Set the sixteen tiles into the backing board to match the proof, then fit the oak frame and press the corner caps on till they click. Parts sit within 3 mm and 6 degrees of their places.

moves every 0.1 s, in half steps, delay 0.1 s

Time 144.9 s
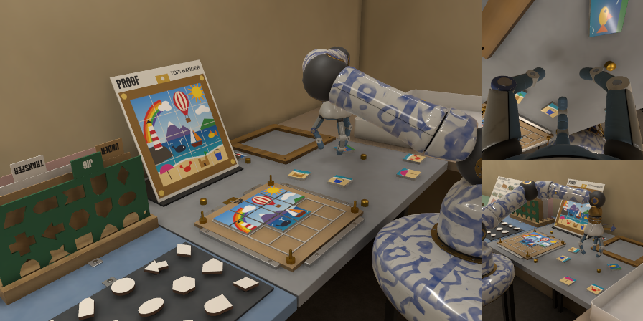C522 R563610550500600499592499460062t500461647i534519647m466520647e539544470

R550508606502514501500e581534593
R539512585504510501500e570530571
R525520555504506501500
R512520529
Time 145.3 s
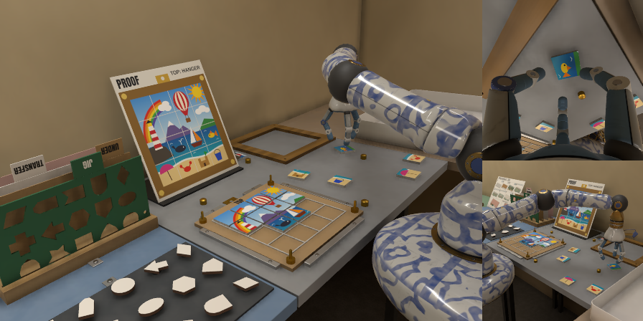C522 R573612571501600499588499452062t500461647i534519647m466520647e556551490

R502516512
R499512504t500505500i496498500m504498500
Rt500503499i496497499m505497499
Rt500502500i498499500m502499500
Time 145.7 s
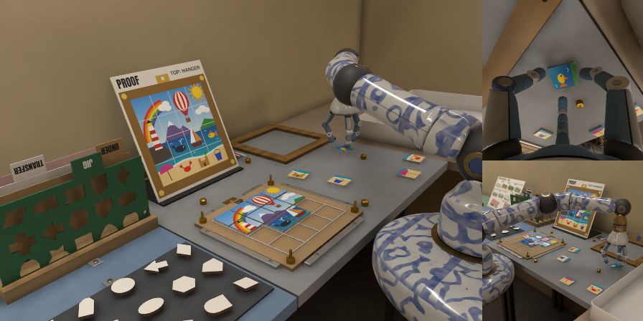C522 R574615573500600500588500452058t500463647i532519647m468519647e559553493

Rt500501500i499499500m502499500
Rt500505500i495497499m505497499
Rt500501500i499500500m501499500
Rt500504499i494497499m505497499
Rt500499501i502501501m498501501
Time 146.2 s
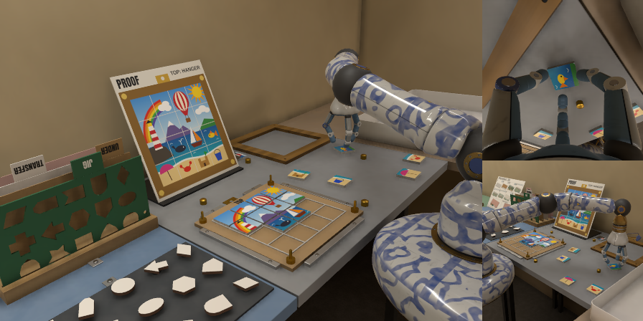C522 R574615573500600500588500452049t500467646i528516646m472516646e559553493

hold
Rt500498501
Rm498501500
R501504498
R501514498
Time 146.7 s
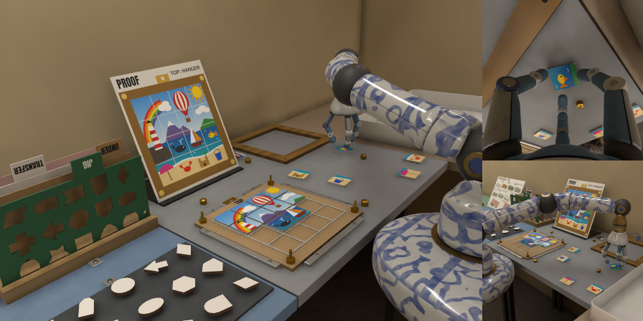C522 R574615573500600500588500452052t500465647i530517647m471517647e559553493

R499518497
R498514499
R500510500
hold
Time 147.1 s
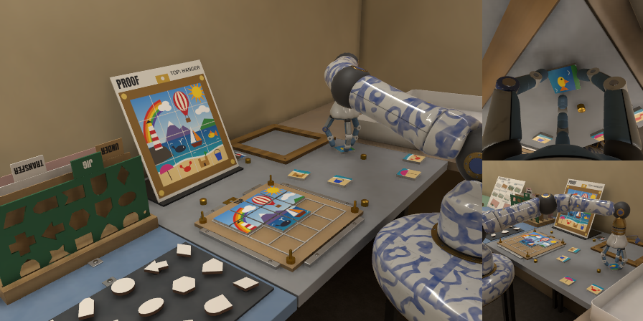C522 R574618573500600500588500452053t500465647i530517647m470517647e558555493

R500502500
Rt500504500i497499500m502498500
Rt500506500i495497500m504497500
hold
Rt500506500i495497500m505498500
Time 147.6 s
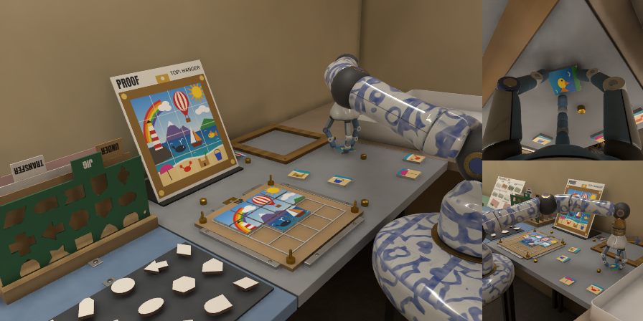C522 R574619573500600500588500452049t500468647i528516647m471516647e558555493

Rt500506500i500500499m501500500
R500502500t500504498i495497498m504498498
Rt500507497i491494497m508495497
Rt500507497i490493497m510494497
Rm510494497
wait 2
R498484495
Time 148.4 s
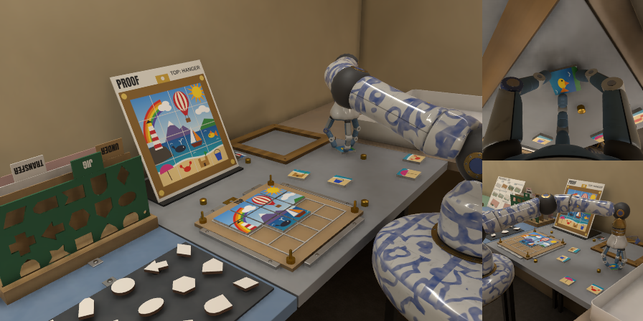C522 R574619573500600500588500452045t500471647i527516647m473516647e558555493

R493466484500494500500
R477460445500474500500e450464452
R460470406500452500500e420456416
R450482383500436500500e414452397
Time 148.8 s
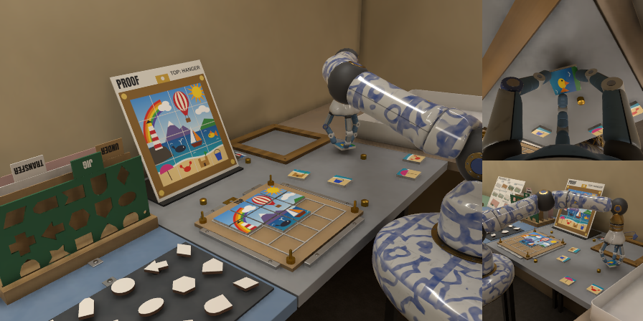C522 R572614568500600500591500459045t500471647i527516647m473516647e553550488

R449492376498426499500e426452388
R449496374499418497500e440452385
R448498373497412497500e455450381
R448498373497410497500e471450380
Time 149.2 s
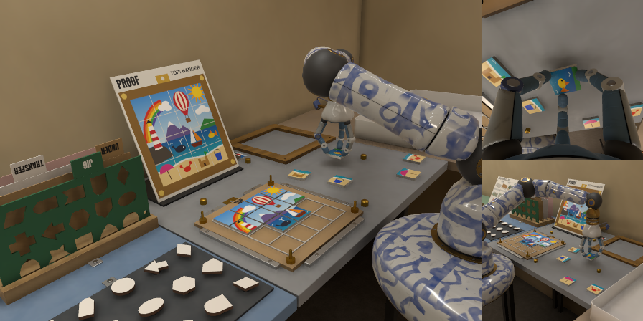C522 R561612542499600501599501511045t500471647i527516647m473516647e537539464

R447500375496410499500e484450379
R447500375496410499500e497450380
R448498373498410499500e510452379
R448498373498414499500e520454381
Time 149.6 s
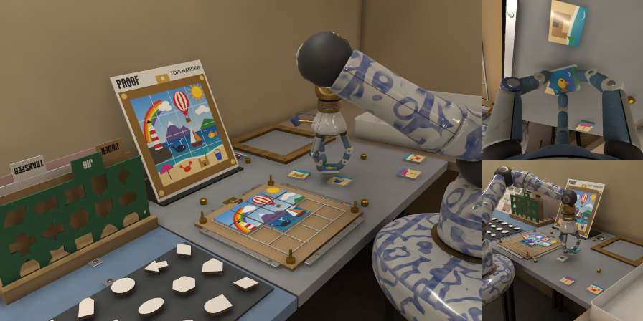C522 R549612515500600501571500570045t500471647i527516647m473516647e533528438

R447498375498418499500e530458387
R450500383498426499500e537464396
R455500391498438499500e541474409
R465500415498456499500
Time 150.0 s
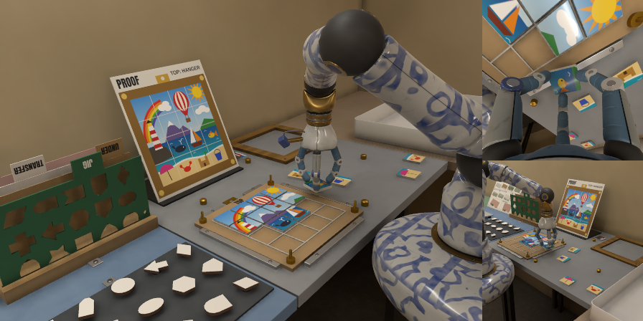C522 R538612489499600501519499598045t500471647i527516647m473516647e539519412

R475502445498474499500
R487506473498488499500
R496508490498496499500
R499508497
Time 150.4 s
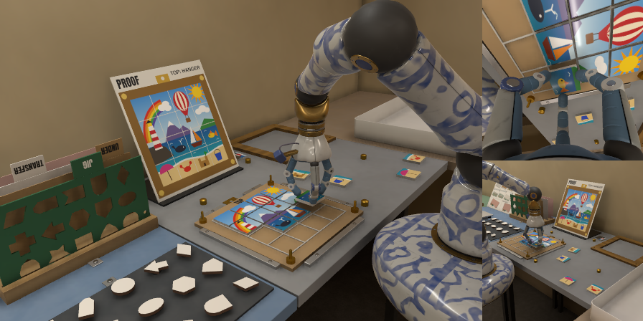C522 R532612476500600501496499600045t500471647i527516647m473516647e544517402

hold
hold
hold
R499502504500498500500
R498506506
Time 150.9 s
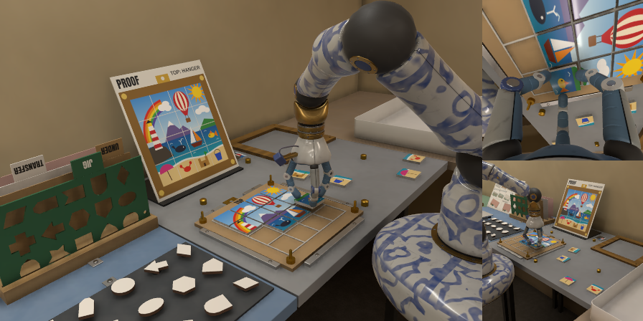C522 R532613475500600500496500600045t500471647i527516647m473516647e544517402

R498512506
R499514502
R500512500
R500510500
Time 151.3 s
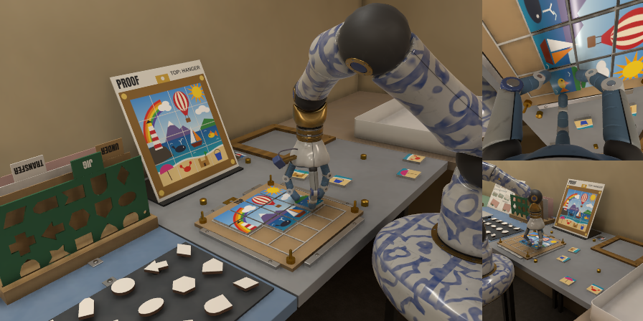C522 R532616476500600500495500600045t500471647i527516647m473516647e542518403

R500506500
R500504500
hold
hold
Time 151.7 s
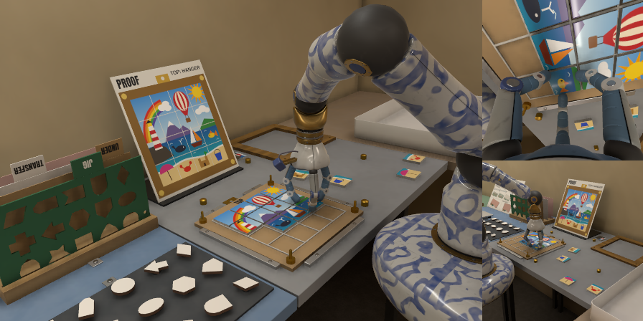C522 R532617476500600500495500600045t500470647i527516647m473516647e542518404

hold
Rt500505498i494496497m506496497
Rt500499499i499499499m501499499
Rt500495500i503501500m497501500
Rt500494500i504502500m496502500
hold
R499502497t500494501i505503501m498501500
Rt500493501
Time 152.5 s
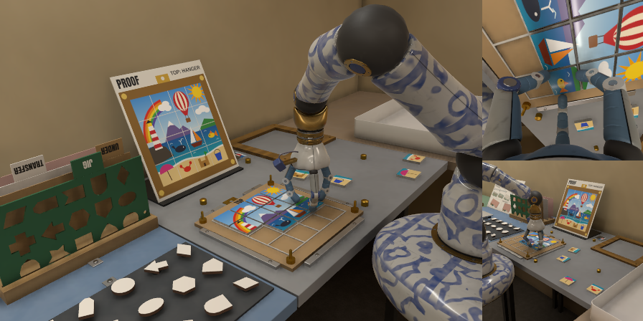C522 R532617476500600500495500600049t500469646i528516646m470517647e542518404

Rt500492501i506503501m499500500
Rt500491501i507504501
R498500499t500489501i508505501m498501500
R496496499t500486502i510506501m497502500
R498492499t500486502i510507501
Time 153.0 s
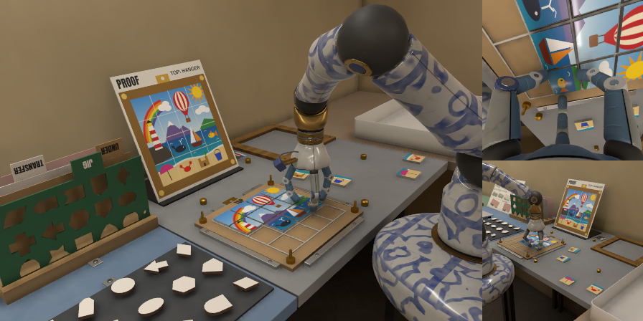C522 R532617477500600500495500600052t500467645i529516646m469518647e542518404

R510478506500504500500t500499500
R528466516500512500500t500505500i499500500
R560470533500530500500i496498500e501492520
R589482553500546500500t500504500e490498541
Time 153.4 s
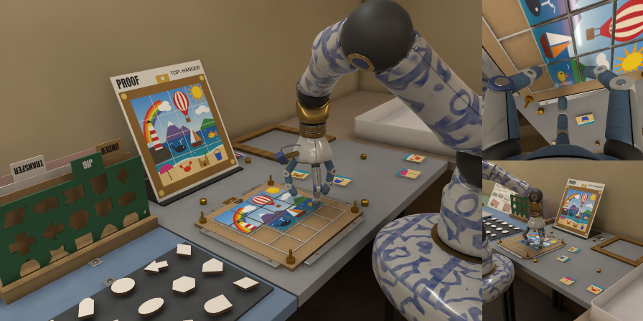C522 R534613478500600500499500600068t500457647i538523647m466519647e544516404

R606492564500560500500i497498500e484502562
R610496564498568499500e481506574
R610498564499572497500e479512584
R608500563501574498500e482516592
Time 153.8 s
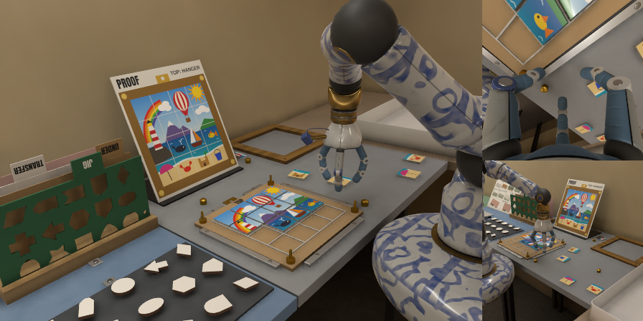C522 R556610490499600499540501592062t500461647i534520647m466519647e541516417

R608500563501576498500e488520599
R610500564501576498500e498522607
R609500566501572498500e506524613
R608502563501568498500e517526613
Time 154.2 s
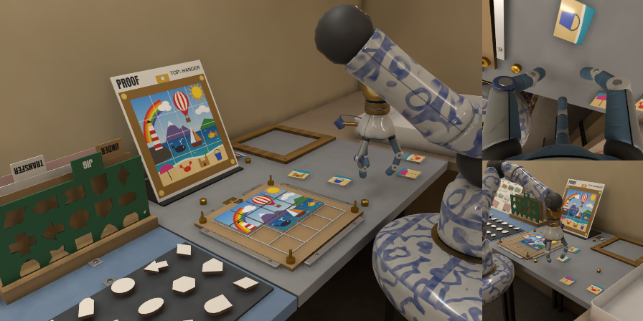C522 R579610503499600499583501556062t500461647i534520647m466519647e540520439

R602506558501558498500e527526606
R588510550501546498500e530524592
R561514535501530498500e523520565
R536520523503516499500
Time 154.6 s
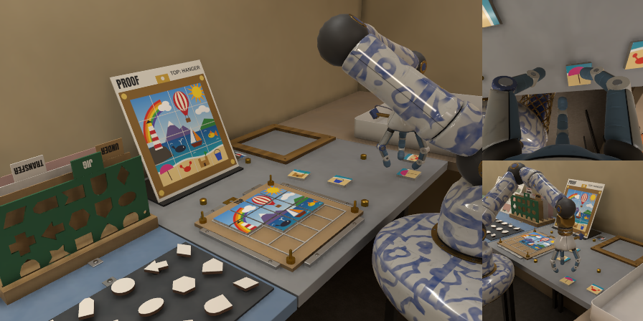C522 R601611516499600499599501516062t500461647i534520647m466519647e545525462

R515518510503506499500
R505514504t500503500i497498500m503499500
Rt500503499i497498499
Rt500506498i492495498m507496498
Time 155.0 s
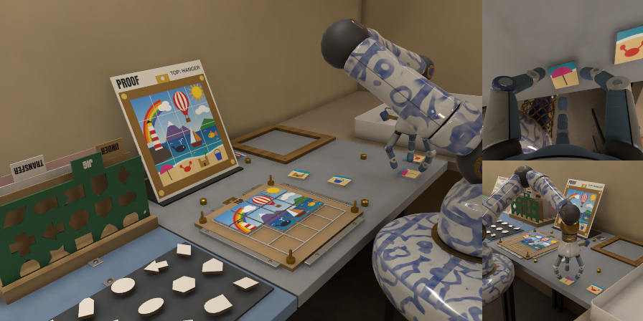C522 R606615519499600500600501508061t500461647i534520647m466519647e548527468

Rt500501500i499500500m500499500
Rt500503499i496498499m504498499
Rt500500501i501501501m499500501
Rt500502500i497498500m503498500
Rt500499501i501500501m499500501
hold
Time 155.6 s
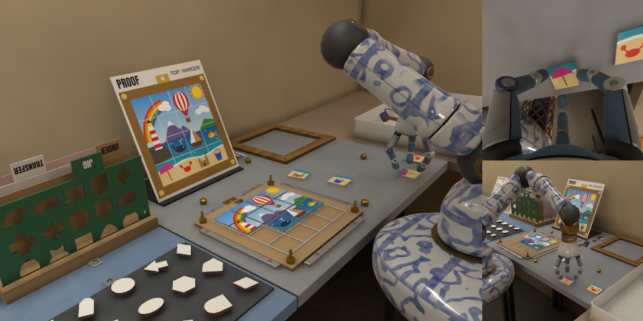C522 R606615519500600500600500509050t500466646i528517646m471516646e547527468

hold
R501510498i501501500m499501500
R501518498500502500500
R500516500
R500512500
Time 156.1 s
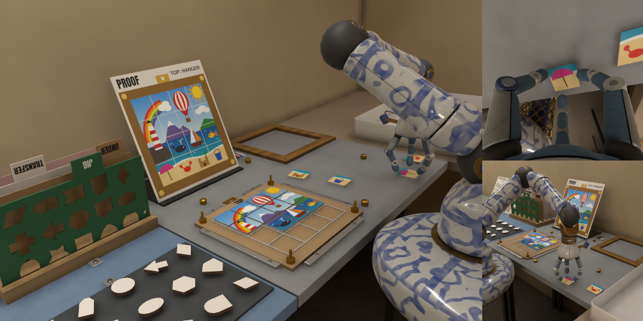C522 R606617518500600500600500508053t500465647i529517647m470517647e547528468

R500508500
R500504500
hold
R500500500
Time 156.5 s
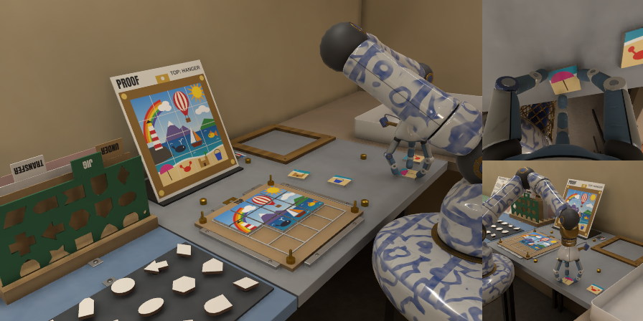C522 R606619518500600500600500508053t500465647i530517647m470517647e547529469

Rt500503500i498498500m503499500
Rt500505500i496497500m505497500
Rt500505500
Rt500505500i496498500m504497500
Rt500505500i500501500m501500500
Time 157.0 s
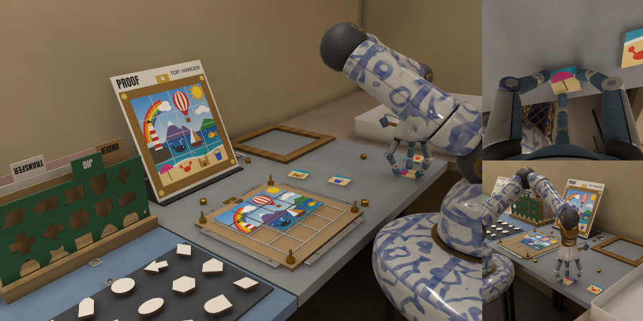C522 R606619519500600500600500508045t500470647i527516647m474515647e547529469

Rt500503499i496498499m504498499
Rt500506498i492495497m508495497
Rt500507497i490494496m510494496
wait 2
R496484499
R485468494
R451468476e470490447
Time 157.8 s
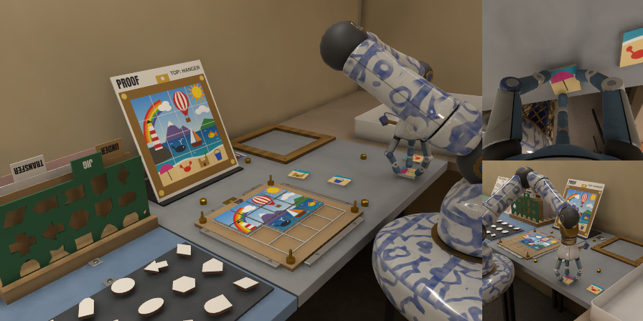C522 R605617518500600500600500508045t500470647i527516647m474516647e547528468

R416476457e450496415
R395486445e446500394
R391494439e452504388
R392498435e458508384
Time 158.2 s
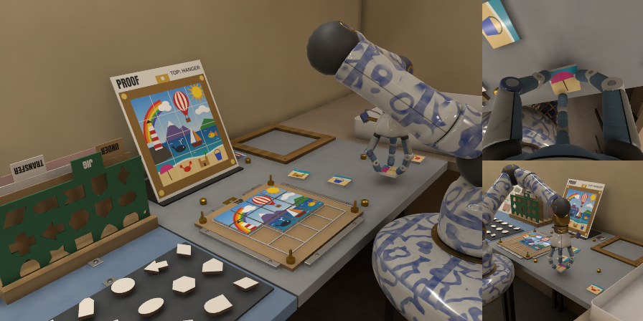C522 R587612509500600501600500508045t500470647i527516647m474516647e538526452

R394500431498502499500e468512381
R395500428e478516379
R397500424499502502500e488518379
R400500421e498520381
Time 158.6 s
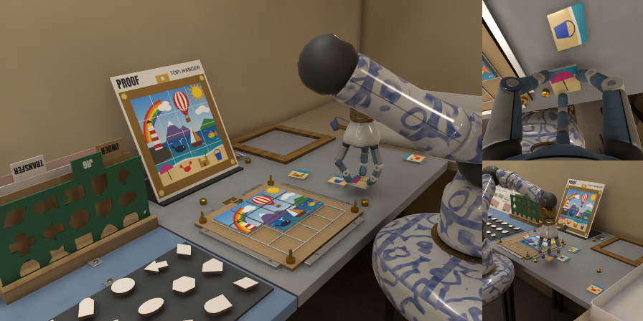C522 R564612494501600500600499507045t500470647i527516647m474516647e531529425

R403500415e508522383
R406500413e519522389
R408500411499502502500e527522395
R412500408e533524401
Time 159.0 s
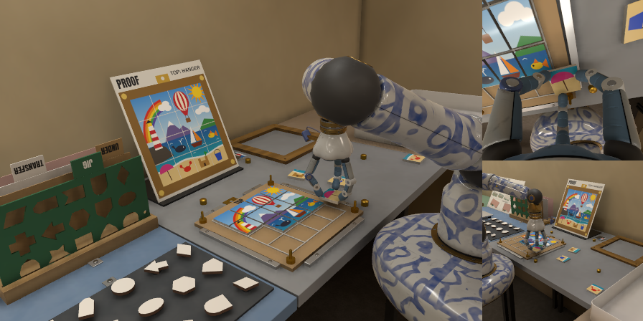C522 R543612476500600501600500506045t500470647i527516647m474516647e532534399

R415500405e537526409
R419502403e541524419
R421502401497502501500e542522427
R430500407e540522438
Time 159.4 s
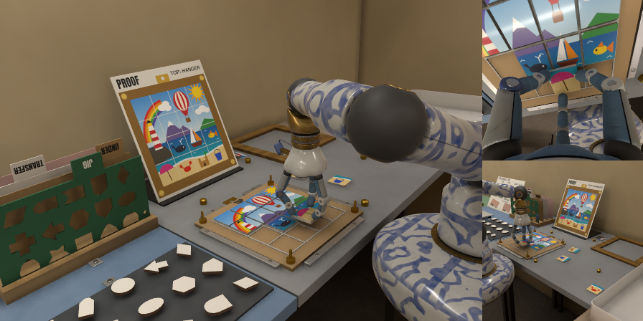C522 R525613455501600501600499505045t500470647i527516647m474516647e540540378

R439500415e538516448
R456502437e527512466
R471504458
R485506479
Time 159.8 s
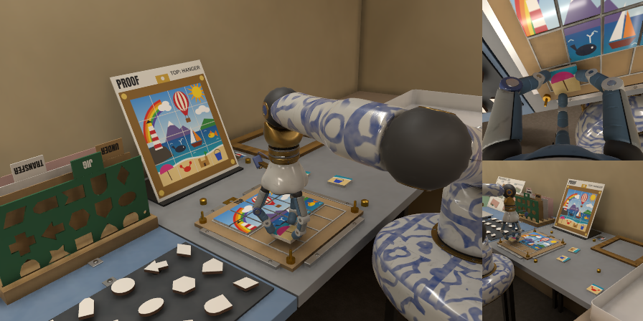C522 R514613439501600501600499505045t500470647i527516647m474516647e548544366

R494508493
R500508500499500502500
hold
R500502500
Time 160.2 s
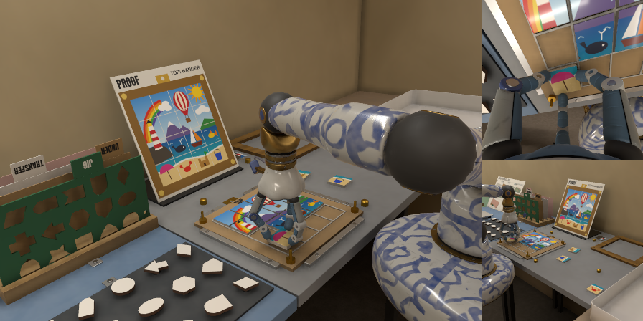C522 R512614438500600500600500505045t500470647i527516647m474516647e549545365

hold
hold
hold
R504502501
R506504500
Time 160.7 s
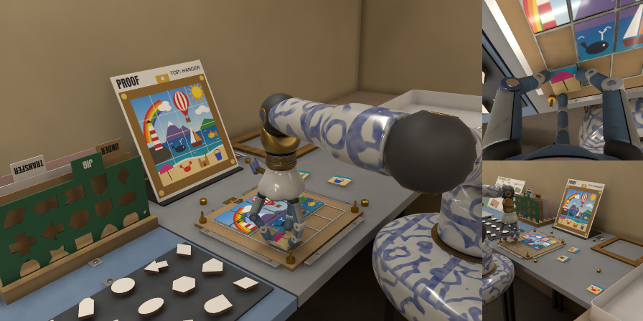C522 R512615438500600500600500505045t500470647i527516647m474516647e549545365

R504504500
R502504501
R502506501
R502506501
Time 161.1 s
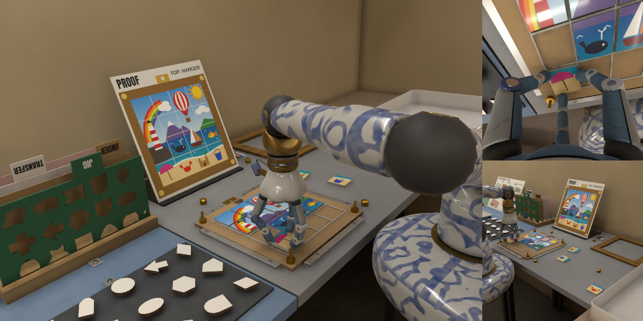C522 R513616438500600500600500505045t500470647i527516647m474516647e549546365

R500506500
R500504500
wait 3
R501502498
R501504498
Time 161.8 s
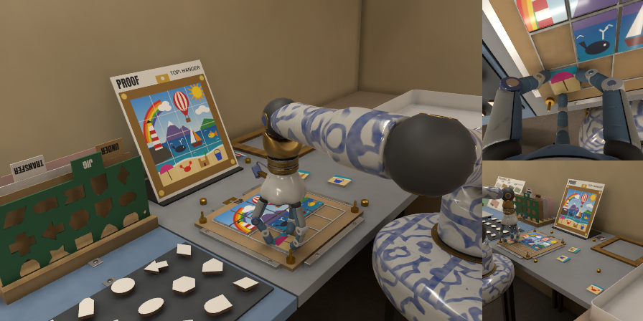C522 R513617438500600500600500505045t500470647i527516647m474516647e549546365

R500506500
hold
R500508500
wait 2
Rt500507498m509494497
Rt500504499i493496498m506496498
Rt500499499i499499499m500499499
Rt500496500i503501500m496502500
Rt500495500i503502500
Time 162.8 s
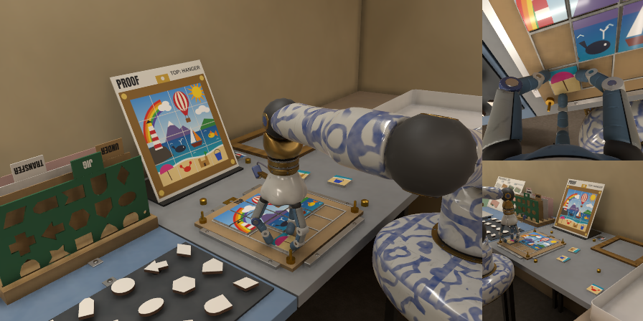C522 R513617438499600500600501505046t500470646i527516646m474516646e549546365

Rt500495501i504502501m495503501
R500504500t500493501i504503501m496502501
Rt500492501m498501500
R498502499t500490502i502501500m498501500
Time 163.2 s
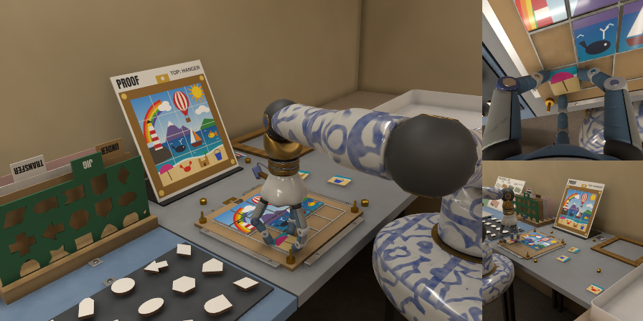C522 R513617438499600500600501504052t500468645i531518647m469518647e549546365

R498498499t500489502i503501500m498501500
R501492503t500492501i502501500m498501500
R509476510t500500499
R518464525t500504499e496484511
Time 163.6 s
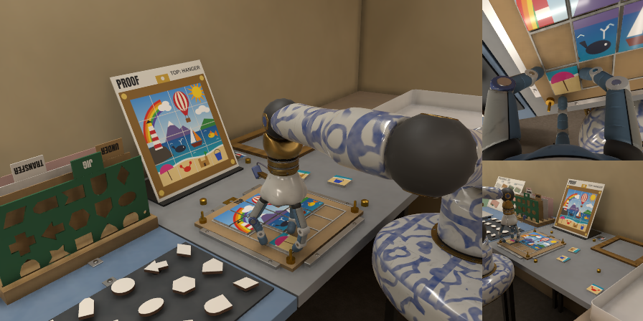C522 R513617438499600500600501505063t500457647i533519647m467519647e549546365

R541468553e482480527
R562480581e468474547
R576490595e459470563
R580496597501498498500e458470573
